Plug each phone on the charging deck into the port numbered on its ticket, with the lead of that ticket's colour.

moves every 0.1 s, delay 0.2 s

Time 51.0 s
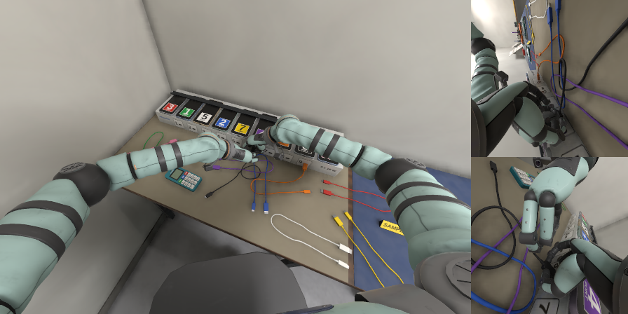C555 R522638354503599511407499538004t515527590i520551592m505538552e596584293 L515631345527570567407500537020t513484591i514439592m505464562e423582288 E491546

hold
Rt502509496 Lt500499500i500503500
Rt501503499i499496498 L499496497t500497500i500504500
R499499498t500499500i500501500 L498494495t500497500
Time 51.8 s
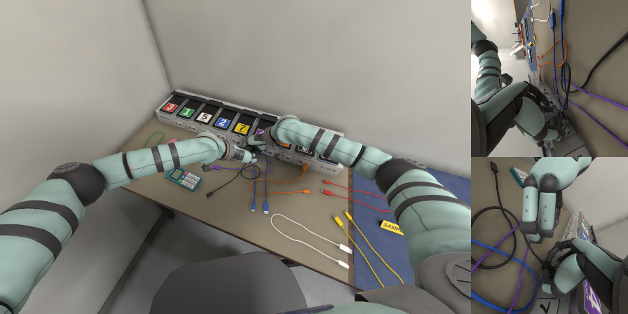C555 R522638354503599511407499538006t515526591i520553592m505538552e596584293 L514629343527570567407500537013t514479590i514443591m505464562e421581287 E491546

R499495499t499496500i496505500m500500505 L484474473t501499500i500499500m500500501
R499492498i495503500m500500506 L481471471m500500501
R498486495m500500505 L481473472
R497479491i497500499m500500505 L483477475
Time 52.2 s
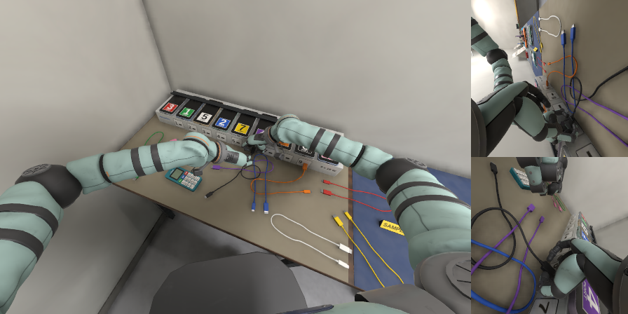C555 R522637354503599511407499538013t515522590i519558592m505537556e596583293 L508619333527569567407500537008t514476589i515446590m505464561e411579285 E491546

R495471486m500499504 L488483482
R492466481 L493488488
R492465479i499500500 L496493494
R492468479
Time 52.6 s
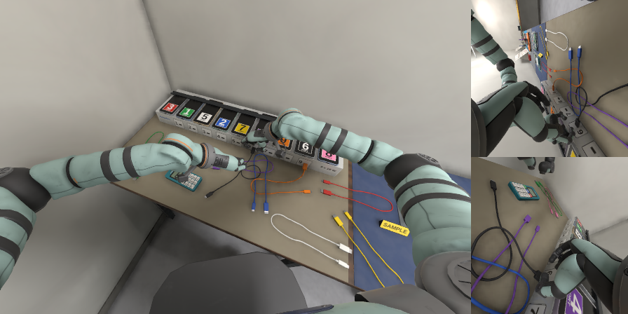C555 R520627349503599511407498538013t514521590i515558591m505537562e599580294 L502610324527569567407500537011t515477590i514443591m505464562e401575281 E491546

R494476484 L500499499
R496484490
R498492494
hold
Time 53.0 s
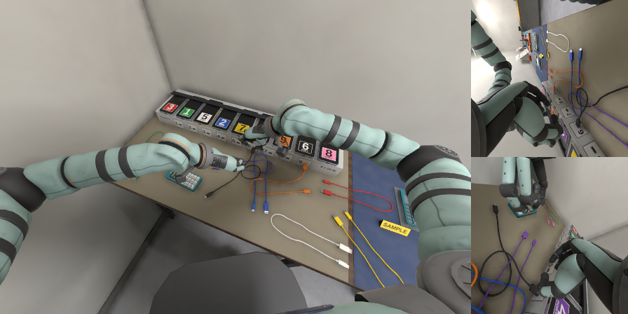C555 R517615342503599512407498538013t514521590i514558591m505536562e602573295 L501610323527570567407500537011t515477590i514443591m505464562e400574281 E491546

hold
hold
R499498499 B502504501
B508515501
B515527502
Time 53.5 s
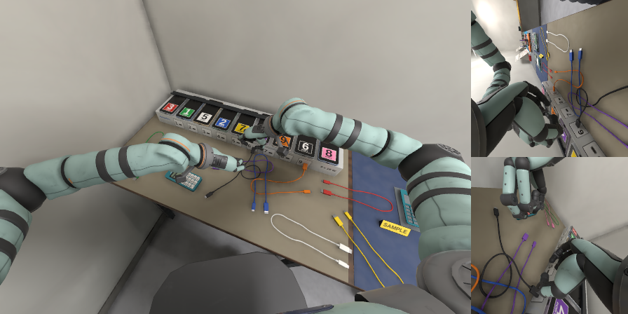C555 R517615341503599511407499538013t514521590i514558591m505536562e602572295 L501610323527570567407500537011t515477590i514443591m505464562e400574281 E491546

B518533503
B516530503
B510519502
L506496495501500501500
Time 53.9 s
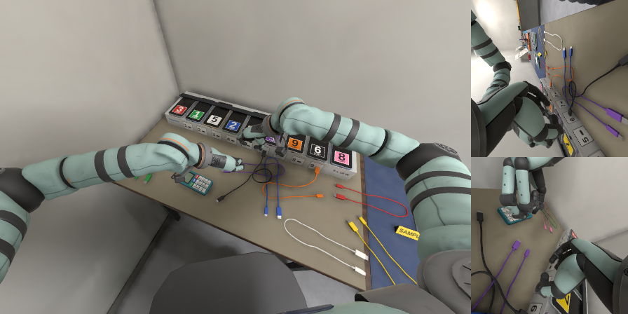C555 R516615341503599511407499537013t514521590i514558591m505536562e604572295 L500610324527570566407500537011t515477590i514443591m505464563e402574280 E491546

L510496495
hold
hold
hold
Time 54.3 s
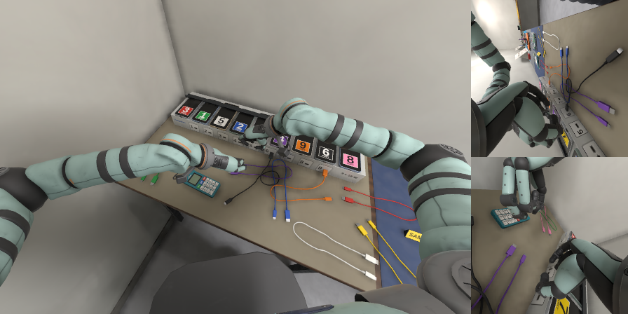C555 R517614341503599511407498538013t514521590i514558591m505536562e602572295 L501609323526569567407499537011t515477590i514443591m505464563e400575281 E491546

hold
hold
hold
hold
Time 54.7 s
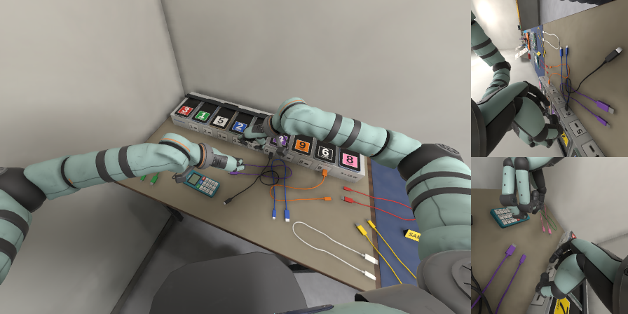C555 R517615341503599511407499538013t514521590i514558591m505536562e603572295 L501610323527570567407500537011t515477590i514443591m505464563e401574280 E491546

hold
R498499500500496500500
R496499500500491500500
R494499499500483500500
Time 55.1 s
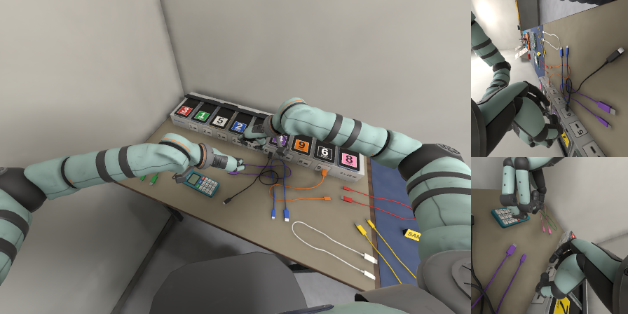C555 R517614341503599511407499537013t514521590i514558591m505536562e602572295 L501610324526569567407500537011t515477590i514443591m505464563e400574281 E491546

R492500499500477500500
R491501500500471500500
R490501501500466499500
R489501501500465499500
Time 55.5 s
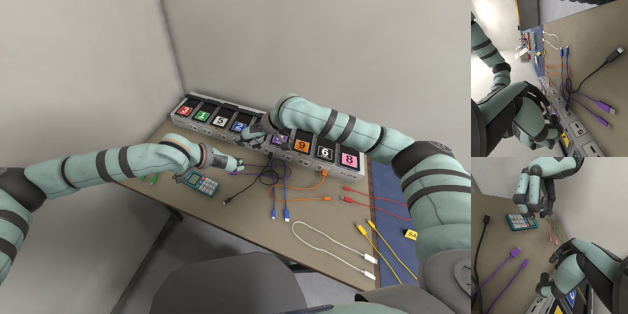C555 R514615341500599511400499509013t514521590i514558591m505536562e599572297 L501610324527569567407500537011t515477590i514443591m505464563e400574281 E491546

R488501501500465500500
R488501500500464500500
R488500500500464500500
R488500500501465500500
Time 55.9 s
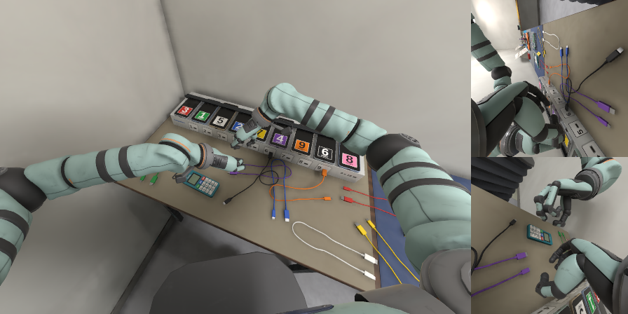C555 R509616342495599509410499457013t514521590i514558591m505536562e588574303 L501610323526569567407500537011t515477590i514443591m505464563e400574280 E491546

R489501500501465499500
R489502501501465499500
R489502501501467499500
R491505500501472499500
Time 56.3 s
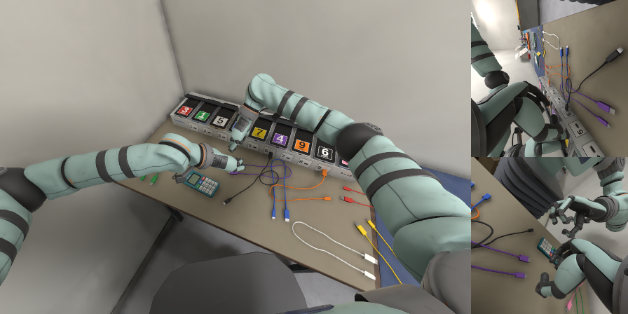C555 R504617343490599505445499416013t514521590i514558591m505536562e571572309 L501610323526569567407500537011t515477590i514443591m505464563e400574280 E491546

R494510499501478499500
R496516499501486499500
R498520499500493499500
R500521499500497500500
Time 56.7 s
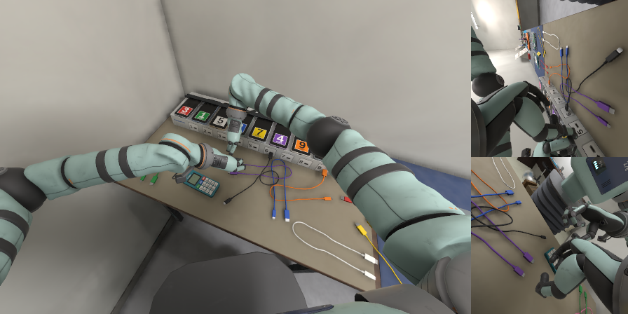C555 R500621343489599502481500402013t514521590i514558591m505536562e554569311 L501610323527569567407500537011t515477590i514443591m505464563e400574280 E491546

R501519498501499500500
R501513498
R501508498
hold
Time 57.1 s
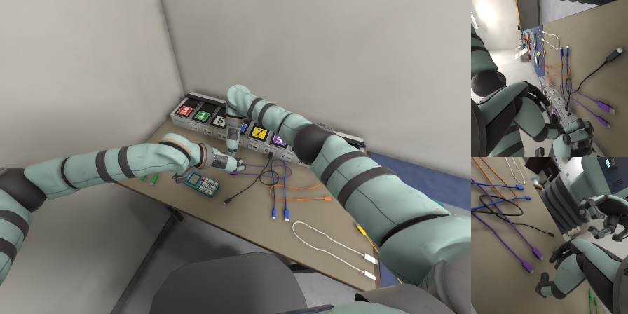C555 R500631343490599501486500401013t514521590i514558591m505536562e546573309 L501610323527569567407500537011t515477590i514443591m505464563e400574280 E491546

hold
R501498499
hold
hold
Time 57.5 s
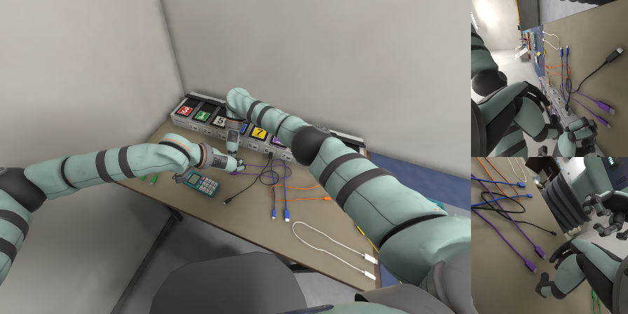C555 R500632344490599501486500401013t514521590i514558591m505536562e545574309 L501610323527569567407500537011t515477590i514443591m505464563e400574280 E491546

hold
hold
hold
R502498497
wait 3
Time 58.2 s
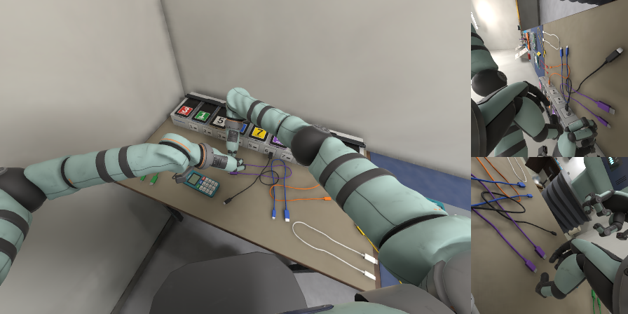C555 R500632343490599502486500401013t514521590i514558591m505536562e546574309 L501610323527569567407500537011t515477590i514443591m505464563e400574280 E491546

R503503497t500502500i500498500
R505508496500499500500t500505499i501495499m500500499
R507514494t500501500i500499500m500500501
R507518494500499500500
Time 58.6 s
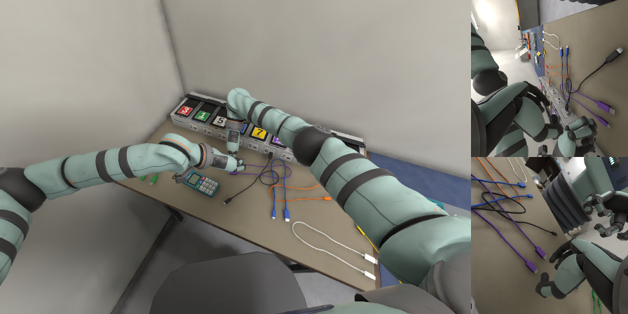C555 R500633343490599502486500401013t514521590i514558591m505536562e546575309 L501610323527569567407500537011t515477590i514443591m505464563e400574280 E491546

R505516495m500500501
R503512496
R501508498t500499500
R500504499
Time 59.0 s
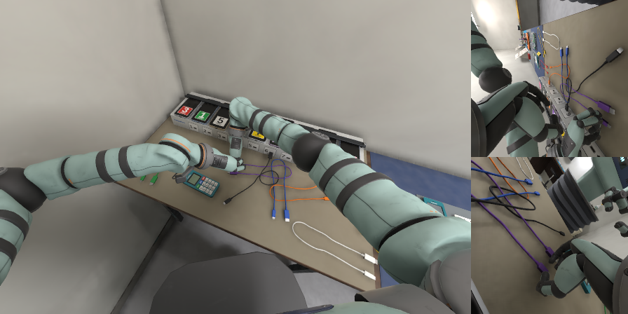C555 R503641342490599501487500401011t514523590i514556591m505536563e546578307 L501610323527569567407500537011t515477590i514443591m505464563e400574280 E491546

R500501498
Ri500501501
hold
hold
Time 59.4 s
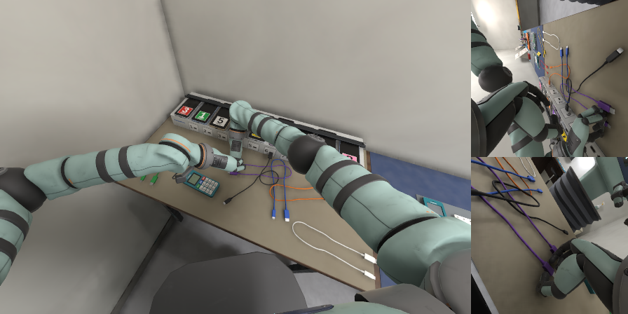C555 R503643342490599501487500401011t514522590i515556591m505536563e544579307 L501609324527569567407500537011t515477590i514443591m505464563e400574281 E491546

Rt500502501i500499502 Lt499504500i499497500
Rt500504500i500497501 Li499496500
Ri500496501
Rt500504500i500496501
Ri500496501 Lt500501501
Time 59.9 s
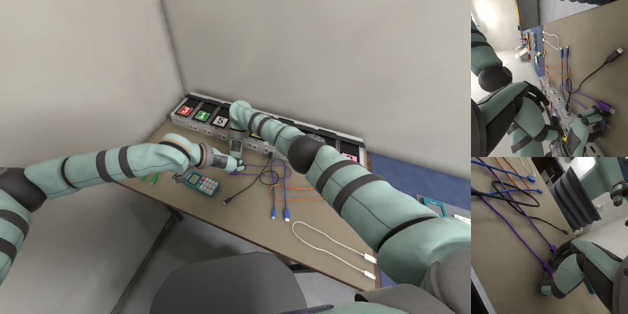C555 R503643342490599501487500401009t514524590i515555591m505536563e544579307 L501610324527569567407500537016t514480590i514440591m505464563e400574281 E491546

Rt500502500i500496501
R501501499t500497500i500496501
Ri500496501
Ri500496501
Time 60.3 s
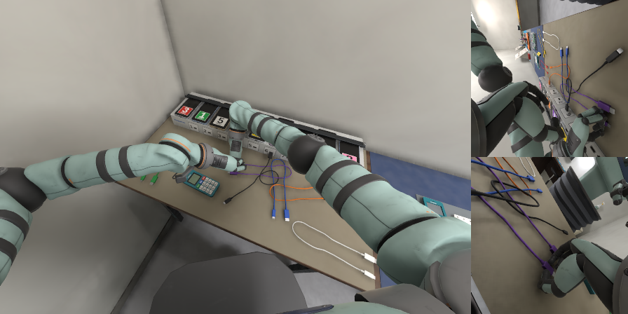C555 R503643342490599501487500401005t514527590i515553591m505536563e544579307 L501610324527569567407500537018t514481591i514439591m505464563e400574281 E491546

Ri500496501
Ri500496501
Ri500496501
Ri500496501
Ri500496500
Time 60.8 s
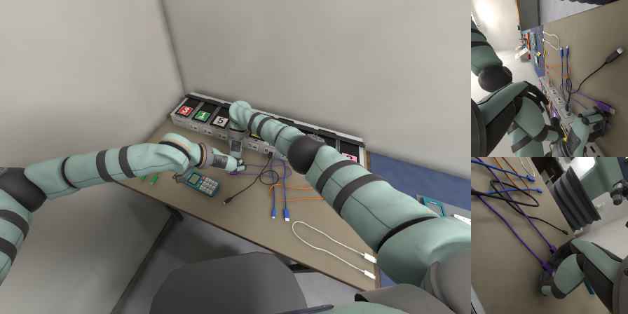C555 R503643342490599501487500401007t514523590i515550591m505536563e544579307 L501610324527569567407500537018t514482591i514439591m505464563e400574281 E491546

Ri500496500
Ri500496500
Ri500496501
hold
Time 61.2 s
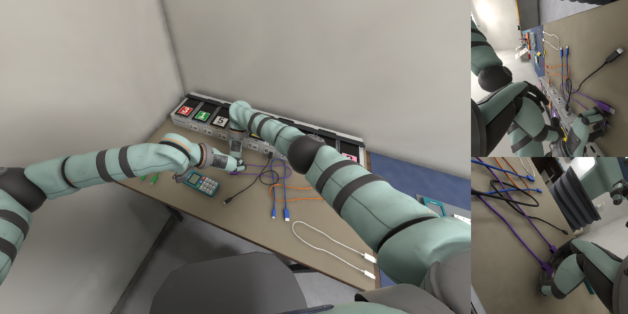C555 R503643342490599501487500401006t514523590i515549591m505536563e544579307 L501610324527569567407500537018t514482591i514439591m505464563e400574281 E491546

Ri500496501
hold
Ri500496500
Ri500496500
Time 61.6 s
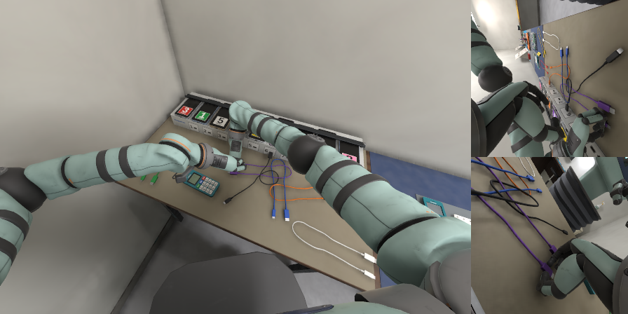C555 R503643342490599501487500401006t514523590i516547591m506536563e544579307 L501609324527569567407500537018t514482591i514439591m505464563e400574281 E491546

Rt500503499i500498499m500500499
Rt501506498i501496498m500500497
Rt501508497i501494496
R502499499i501493497m500500497
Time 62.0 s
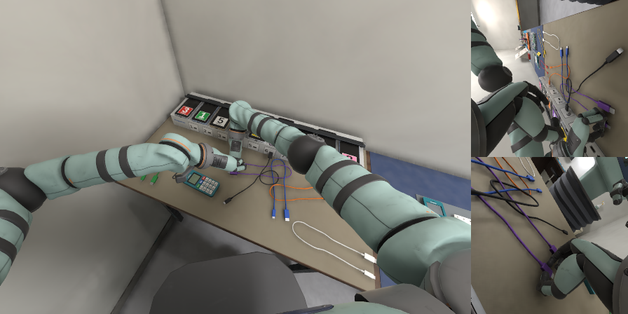C555 R503643342490599501487500401004t514524590i516546591m506536562e544579307 L501610324527569567407500537018t514482591i514439591m505464563e400574281 E491546

R502497499m500500497
R502493499
R501487499i502492496m500500497
R501478498
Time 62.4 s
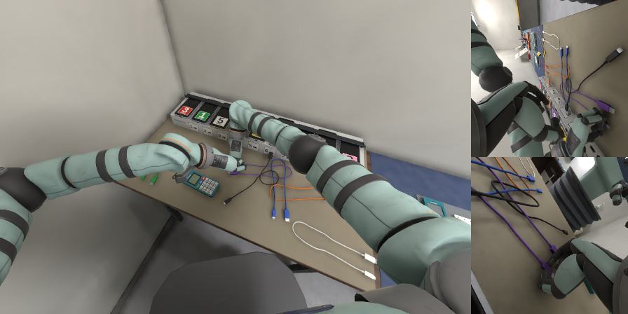C555 R503643342490599501487500401003t515526590i516546591m506536558e545579307 L501610323527569567407500537018t514482591i514439591m505464563e400574280 E491546

R501471497
R501465498m500500497
R501461499
R503462498500504500500
